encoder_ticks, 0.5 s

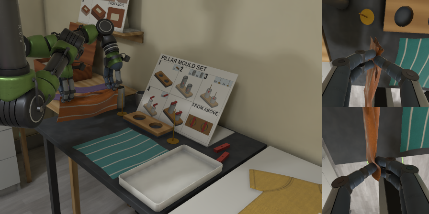R joints -27 -7 121 31 -85 135, 381 5 958, 0 2 -100, -23 -97 -2, 0, tips 0 -6 142, 12 8 145, -12 8 145. L joints -23 30 72 36 -94 105, 589 -46 960, 1 4 -100, -23 -97 -5, 0, tips 0 6 143, 12 -8 145, -12 -8 145. Torso joints 714. Base. Camera -314 -901 1394, 77 52 -39, 57 -82 5
1741,1963,3421,2398,1085,3584,0,0,-6,142,12,8,145,-12,8,145,1791,2392,2866,2463,979,3239,0,0,6,143,12,-8,145,-12,-8,145,714,0,0,2048

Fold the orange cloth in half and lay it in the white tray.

1738,1961,3424,2396,1087,3587,0,0,2,138,12,0,142,-12,0,142,1791,2389,2873,2462,978,3241,0,0,-3,139,12,0,142,-12,0,141,714,20,-117,1942
